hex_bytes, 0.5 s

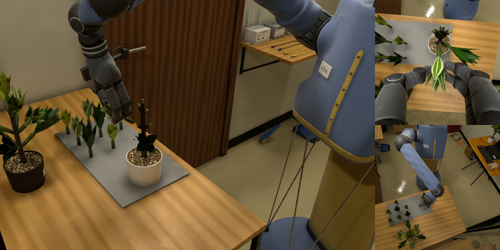R -181 487 845, 14 98 14, 65 1 -76, 26, tips 0 -24 176, 15 23 178, -15 26 178. Base. Camera 772, 2 53 85, 100 -4 0

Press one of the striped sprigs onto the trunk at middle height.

82C80283E7B97E1835EEC800800800800800800800800800800800800
